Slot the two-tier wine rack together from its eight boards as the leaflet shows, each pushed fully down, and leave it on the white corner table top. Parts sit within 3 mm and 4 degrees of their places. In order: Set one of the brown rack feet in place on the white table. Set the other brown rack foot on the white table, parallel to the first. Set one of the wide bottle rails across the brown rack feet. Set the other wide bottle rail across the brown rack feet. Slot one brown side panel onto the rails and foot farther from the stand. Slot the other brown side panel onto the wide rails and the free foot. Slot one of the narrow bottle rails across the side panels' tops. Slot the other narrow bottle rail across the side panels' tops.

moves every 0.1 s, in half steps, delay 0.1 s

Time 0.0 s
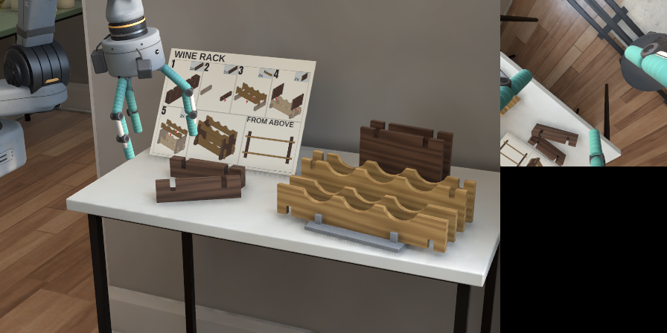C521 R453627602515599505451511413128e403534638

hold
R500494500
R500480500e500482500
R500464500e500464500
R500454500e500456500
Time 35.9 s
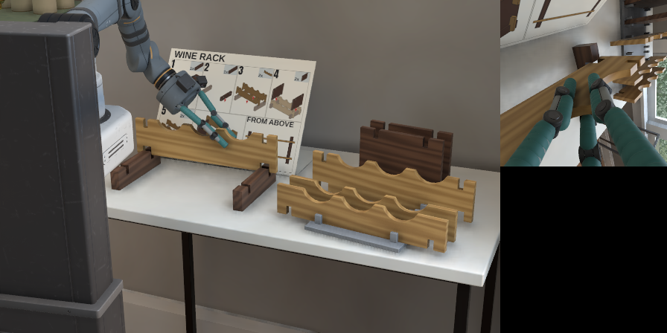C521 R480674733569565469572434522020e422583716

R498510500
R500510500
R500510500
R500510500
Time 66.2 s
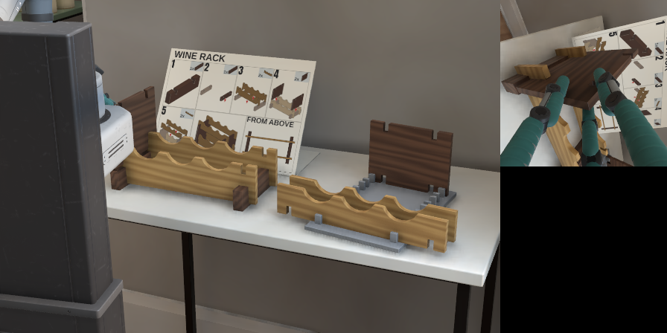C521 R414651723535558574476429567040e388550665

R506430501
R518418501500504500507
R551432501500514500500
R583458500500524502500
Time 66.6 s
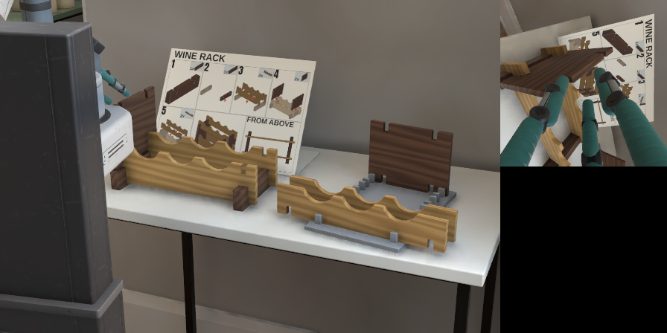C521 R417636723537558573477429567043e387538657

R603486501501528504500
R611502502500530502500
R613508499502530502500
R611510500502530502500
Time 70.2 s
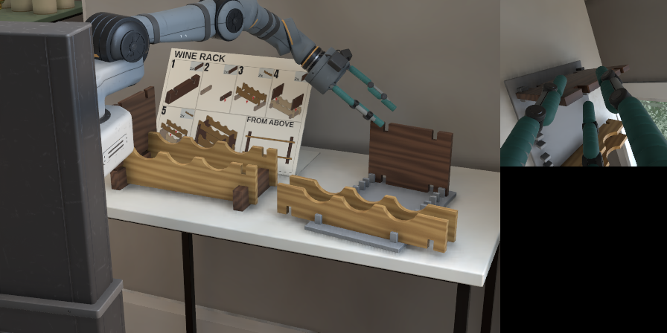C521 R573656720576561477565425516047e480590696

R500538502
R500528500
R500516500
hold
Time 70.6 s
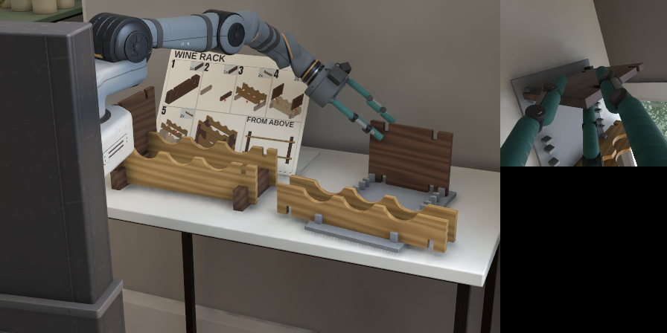C521 R573664720576561477565425516047e481598696

hold
R500500500500500500460
R500500500498500500460
R500500500500500500460
R500500502500500500460
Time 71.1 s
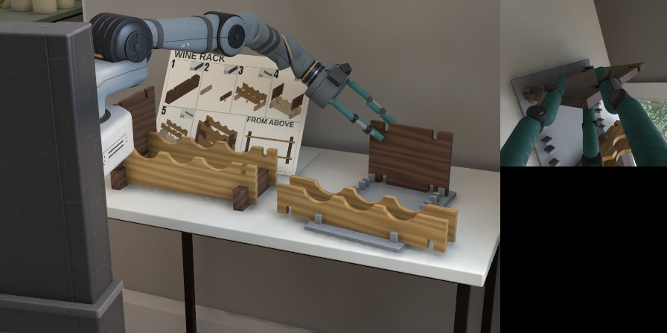C521 R573664720576560476565426517042e481599695

R500500502500500500465
R500500502
R500500502
hold
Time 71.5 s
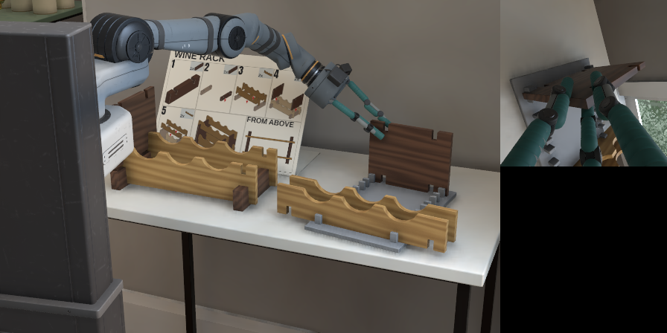C521 R573664720576561476565426517027e481600695

R503498506
R503486510
R506472511
R506460513
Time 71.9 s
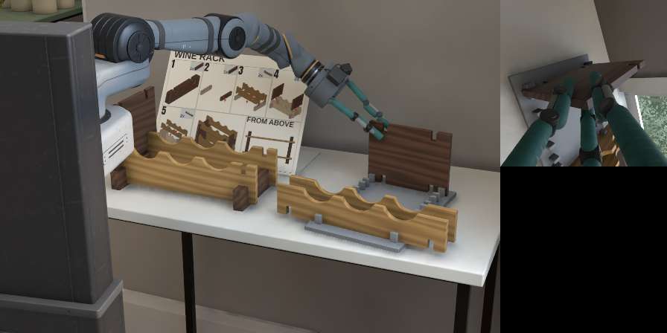C521 R572663719575561474566426515025e481599695

R507458509
R501460494
R495462481e475420494
R482468460e474440490
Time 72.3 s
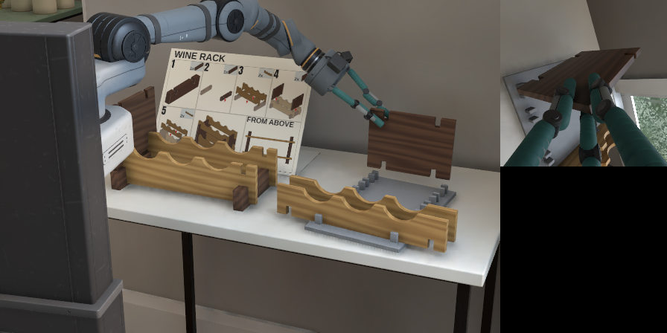C521 R573655719576561477565426516020e480588696

R481472466
R491486477
R499496492
hold
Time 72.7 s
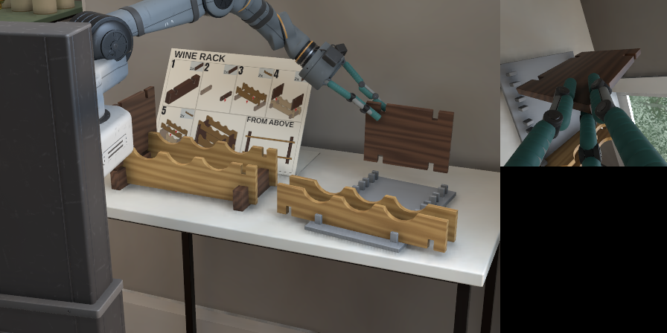C521 R569650712576561477565426517020e476577694

hold
hold
hold
hold
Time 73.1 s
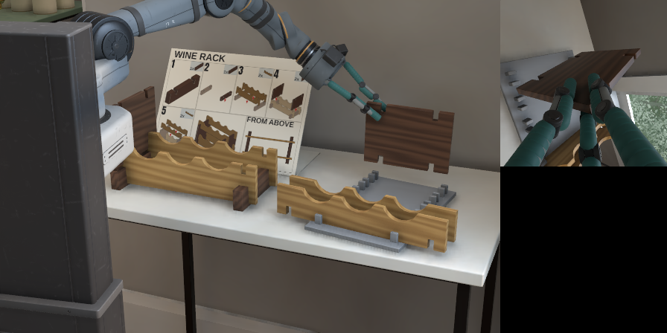C521 R570650712576561477565426517020e476577694

R492488499498496498500
R481476495498490498500
R464476489498480498500
R449482483496472499500
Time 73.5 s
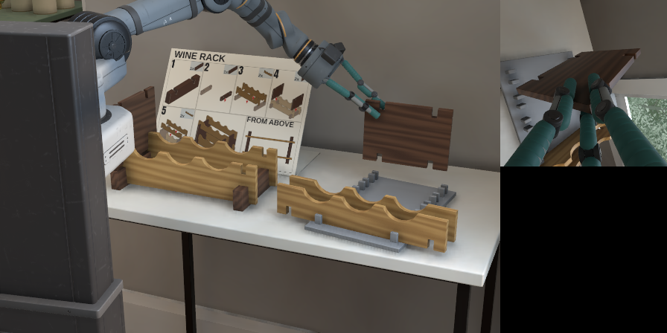C521 R568648712577561480564426520020e473573693

R439488483494470499500
R437488481494470499500
R436488479494468499500
R436488479494468499500
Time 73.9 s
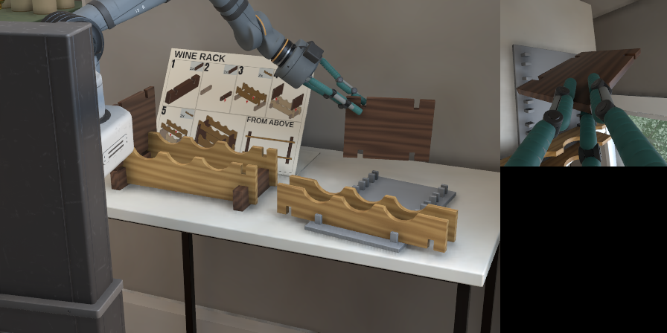C521 R555645709580560498556426536020e461561685

R436486479494468499500
R436488479496466499500e437490428
R438488479495466497500
R438486477495468495500
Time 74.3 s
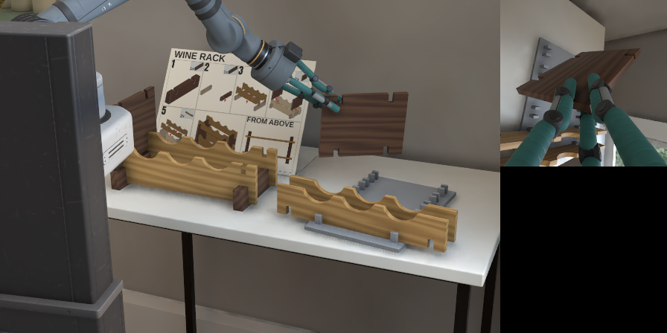C521 R541643705578560518545427552020e447557671

R437488481495466497500
R439490481495466497500e461492425
R440488479497466494500e477480439
R438488479497466496500e489464453
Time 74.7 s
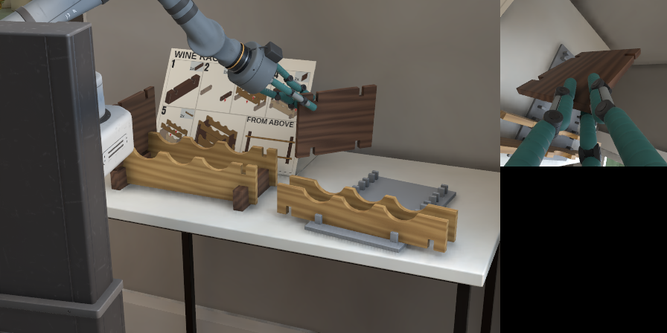C521 R526640701572559536527428563020e435556654

R435492481496466499500e494462462
R437486487497464496500e502460469
R435488483497464496500e506468471
R435486483499464496500e510472472
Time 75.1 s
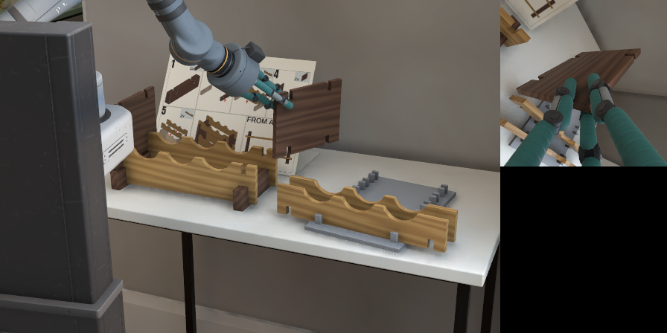C521 R512638696562558553508428569020e434548644

R435488483499464496500e512474474
R437490485499464496500e514480474
R439494485499466496500e519488477
R445504486501470496500e525498480
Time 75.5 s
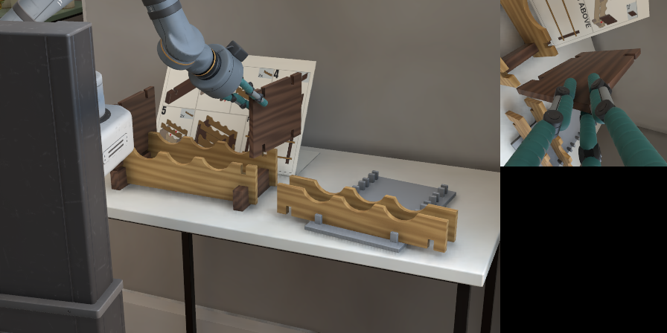C521 R497636692546558567487429569020e435541638

R469518493502482498500e535512491
R490528498500492498500e536520499
R498520502
R500506500
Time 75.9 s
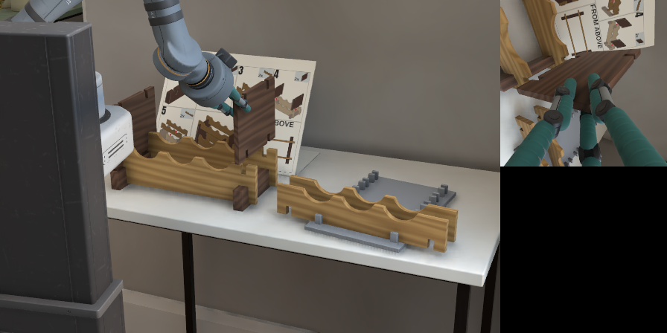C521 R489640690536557574476429567020e441542636

R500498498502500500500
hold
hold
hold
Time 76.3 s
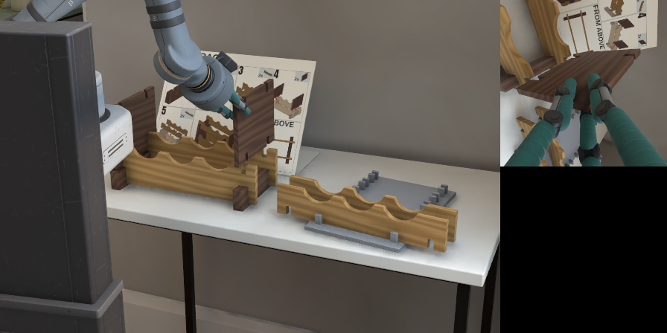C521 R489640690536557574476429566020e442543636

R500500500502498500500
R500502500
R502506500
R502508500500500500500e515500504
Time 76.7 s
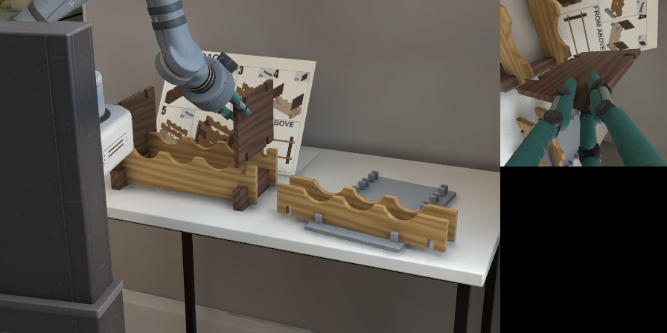C521 R489641690535557574476429566020e443543635

R500510500e521500505
R500510502
R498510500
R498508498e514508498
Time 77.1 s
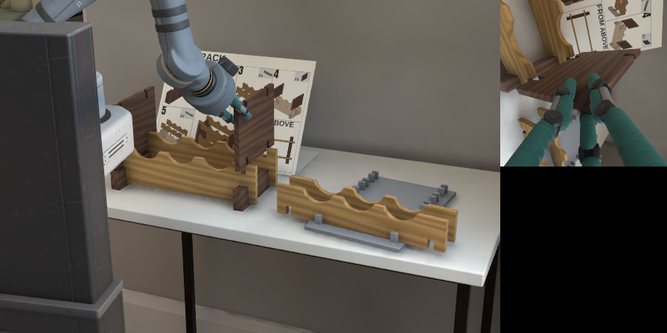C521 R490643690535558574476429567020e446544636

R500510500e522504501
R502512500
R502510500
R498508500
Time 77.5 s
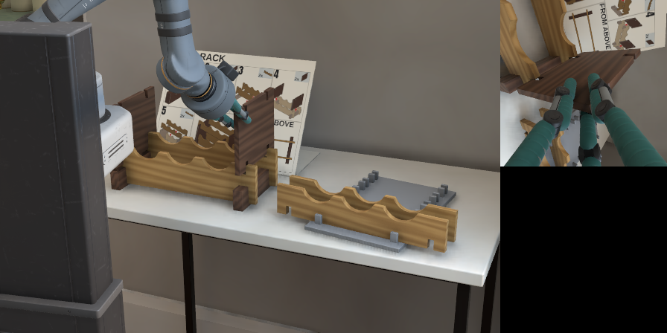C521 R490646690535558574476429567020e450546636

R498508500e518508499
R500510500e522508499
R502512500e516508498
R500510500e520508499
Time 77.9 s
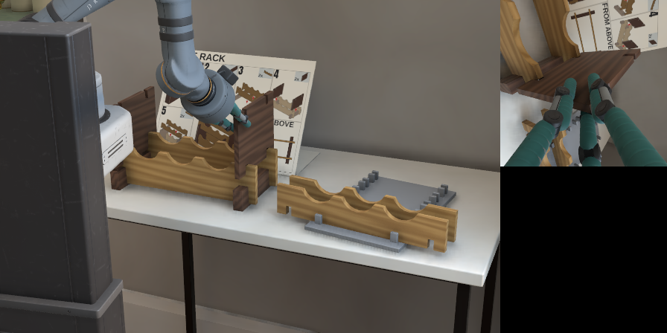C521 R489648690535558574476429567020e453548637

R500508498
R502510500
R502510500
R500510500
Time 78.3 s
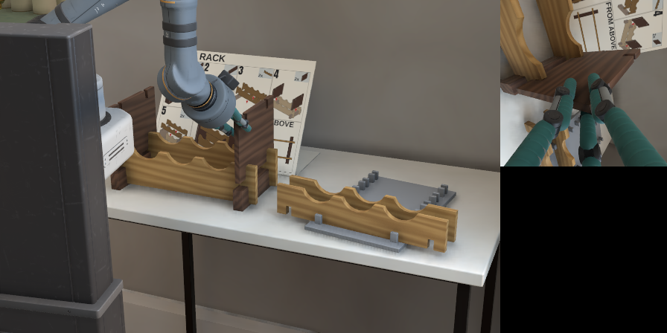C521 R490651691535558574476429566020e456549636

R500510500
R500510500
R500508500
R500504500
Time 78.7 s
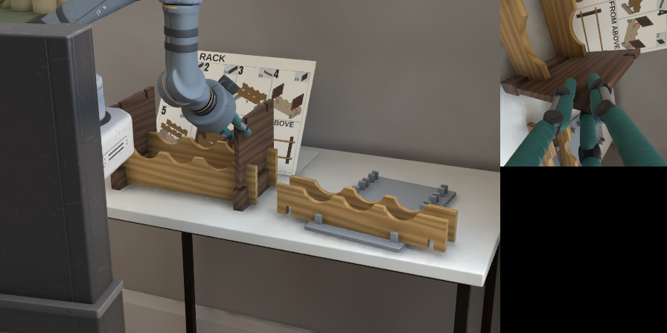C521 R489653690535558574476429566020e457552636

hold
hold
R500500500
hold
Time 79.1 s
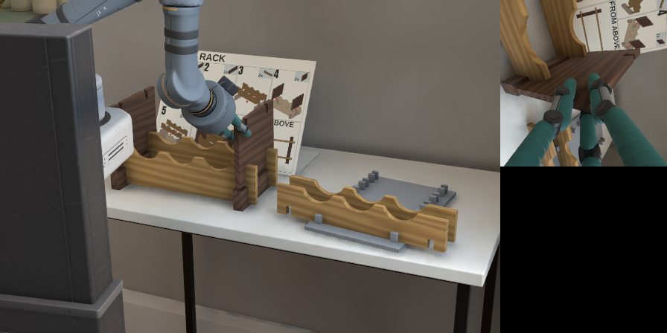C521 R489653690535557574475429566020e458552636

hold
R500500500
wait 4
R500500500500500500520
hold
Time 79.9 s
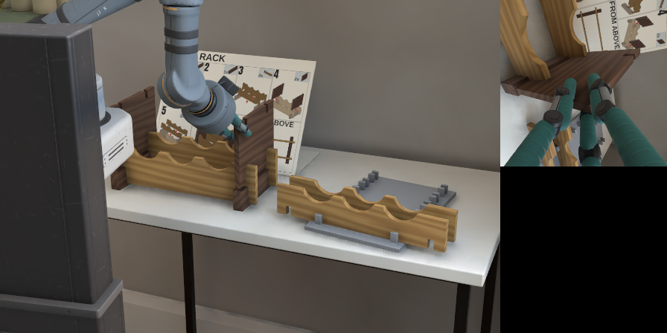C521 R489653690535557574476429566020e458552636

hold
hold
hold
hold
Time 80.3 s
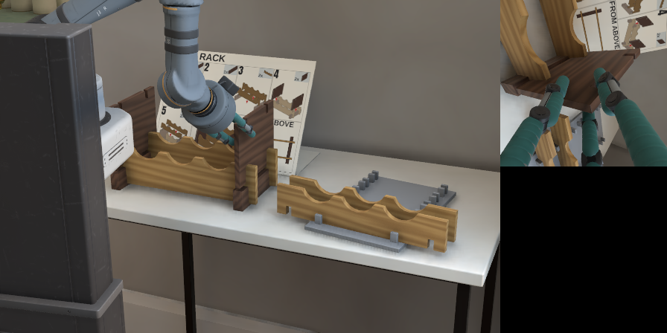C521 R489653690535557574476429566040e458552636

R500496500
R500478500
R502456500
R502432500
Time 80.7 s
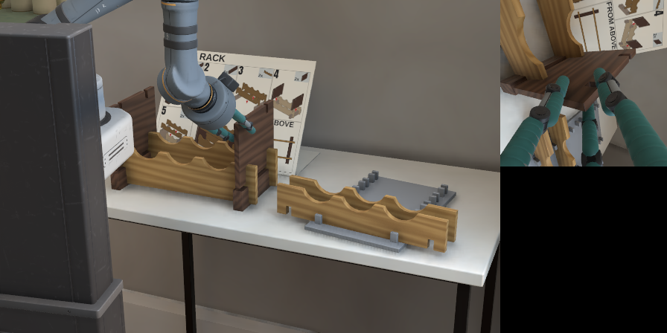C521 R490650690535557574476429566040e456550636

R509422495502504500500
R528440484502516500500
R547468475500528500500
R556498469500534500500
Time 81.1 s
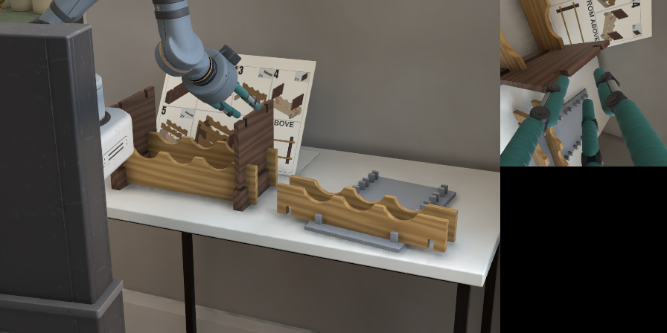C521 R494636688542557571481429568040e447538637

R560520469500536500500
R560528467500538500500
R559528465500538500500
R558526465498538500500
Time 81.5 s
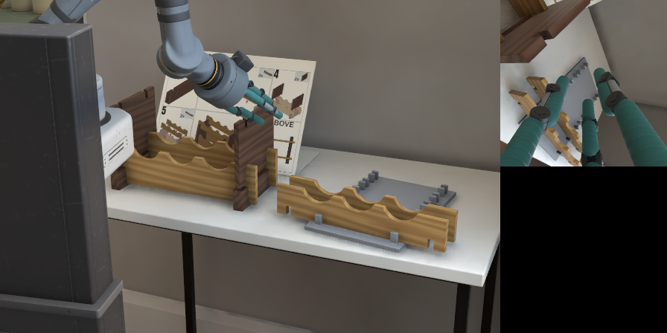C521 R507640681559557557501429570040e448539639

R558526465498536500500
R558528465500536500500e511526521
R559528465500538500500
R558526465498538500500
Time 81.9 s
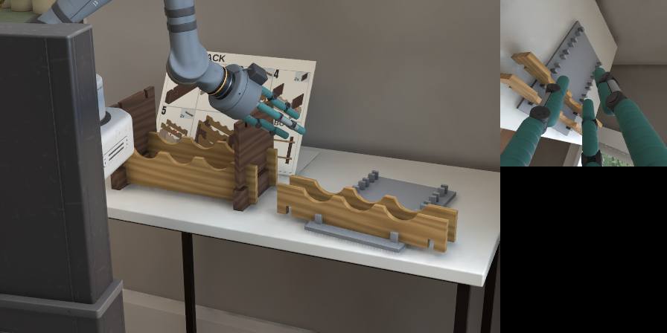C521 R520646673571558539520429567040e452545643

R556528465498538500500
R558528465498538500500
R557528463498538502500
R555526464500538502500
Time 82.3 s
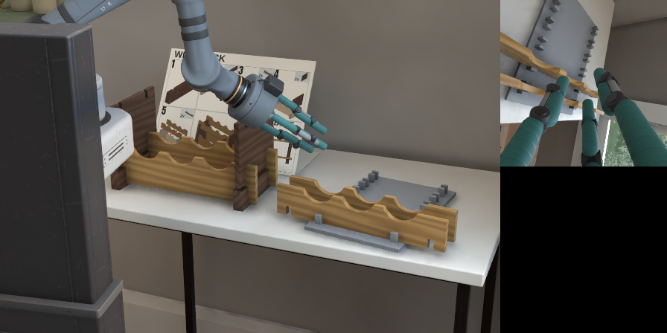C521 R532651665579559518539430559040e456551649

R556526465500538500500
R556528465498538500500
R555528464498538500500
R555528464500536500500
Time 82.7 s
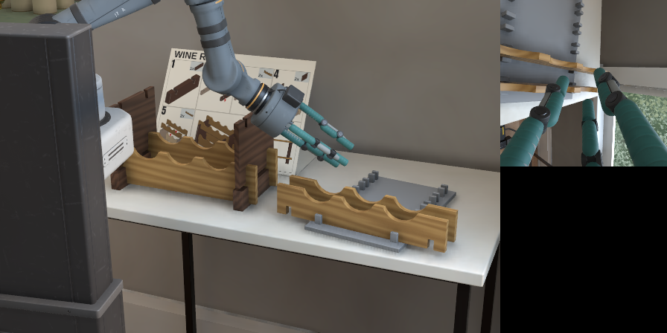C521 R544657658580560495555430546040e463557656

R556526465500536500500
R554526466500538500500
R554528466498536500500
R552528466498534502500
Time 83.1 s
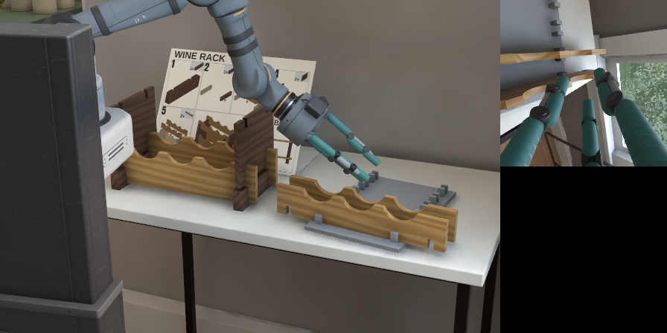C521 R556663650576560473565430529040e473565662

R546526469500532502500
R531526479502522500500
R515526490500510500500
R505514495500504500500
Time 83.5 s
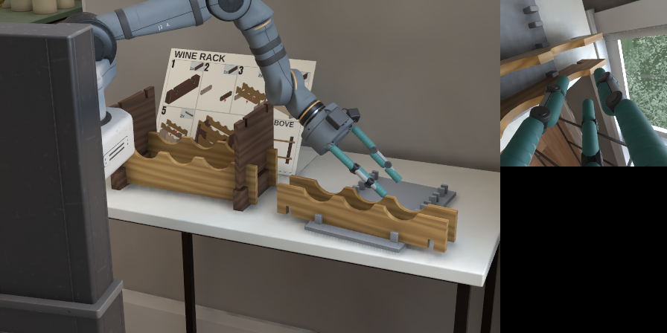C521 R565669644568561459571431515040e484573666

hold
R500500500
hold
R500502500
R500514498
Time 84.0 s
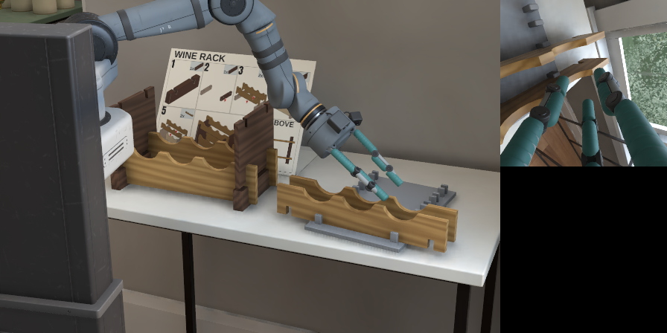C521 R565670644567561458571431514040e486575666

R498526498
R498536498
R500542500500500498500
R500546500
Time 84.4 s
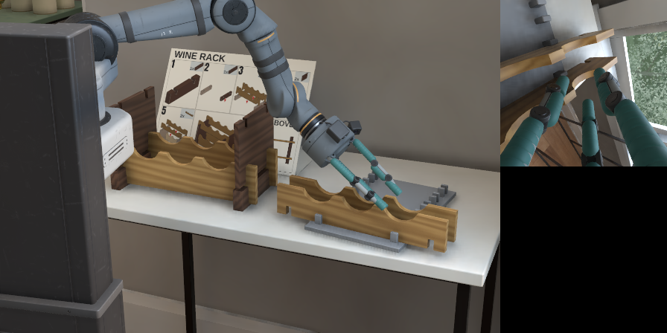C521 R565677644567561458571431514040e487579666

R500544502
R500538502
R500528502
R498516500
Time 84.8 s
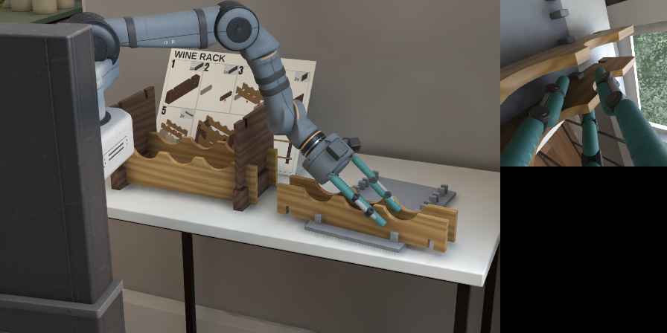C521 R565686644568560458571431514040e488589667

hold
hold
R500498500500500500460
hold
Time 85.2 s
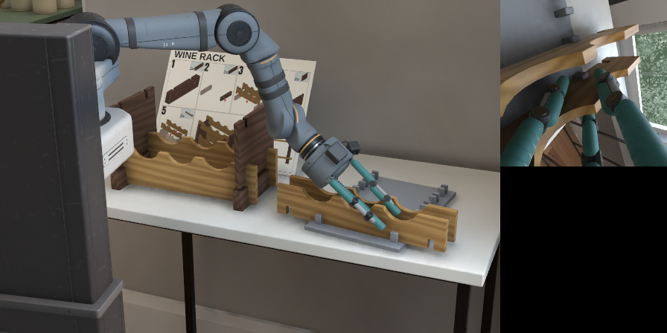C521 R565687644568560458570430514040e488590667

hold
hold
hold
hold
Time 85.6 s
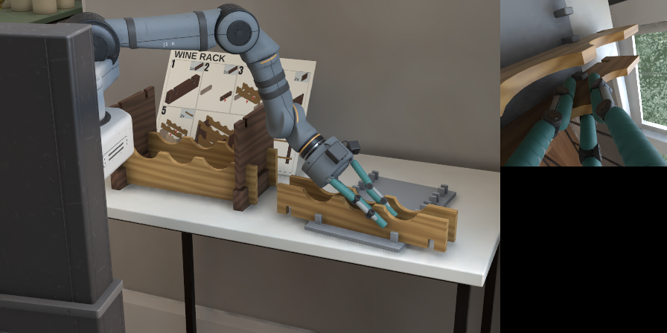C521 R565687644568560458570430514021e488590667

hold
hold
R500496500
R500478500
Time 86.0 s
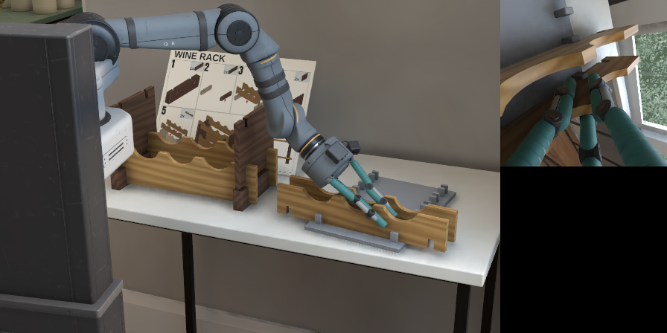C521 R565687644568560458570431514020e488590667

R500456500
R500430500
R500412500
R500404498
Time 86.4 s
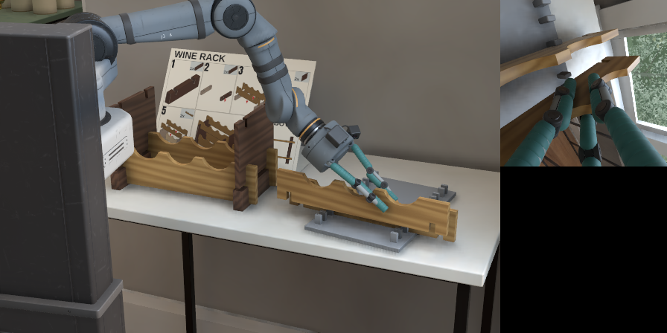C521 R565675644568560458570430514020e487582667

R500404498
R500402500
R500402500
R498404500
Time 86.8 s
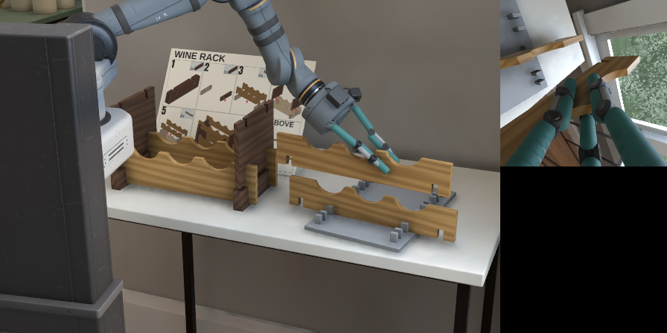C521 R565654644568560458570430514020e482564665

R492406503
R472416516500500500500
R448434532500498500500
R426464545498498500500
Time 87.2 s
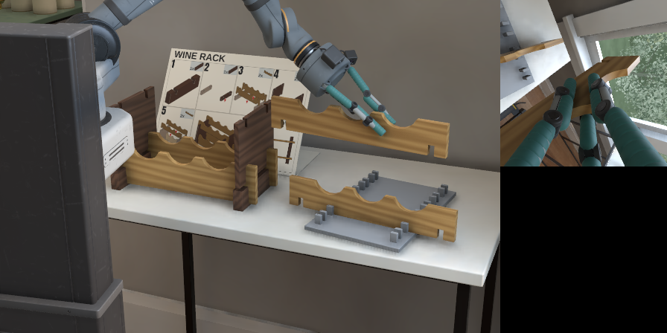C521 R561635647569560459570430515020e474548664

R413488553498498500500
R411500556498498502500
R409500556498498502500
R409502556500498502500
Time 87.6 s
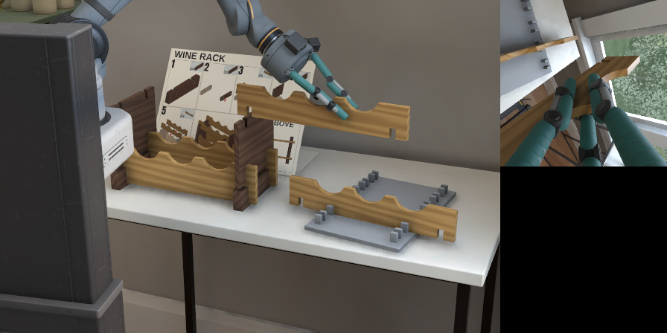C521 R542632658570560460570430517020e460542669

R409502556500498502500
R409502556500498502500
R407502556500498500500
R407502556498496500500
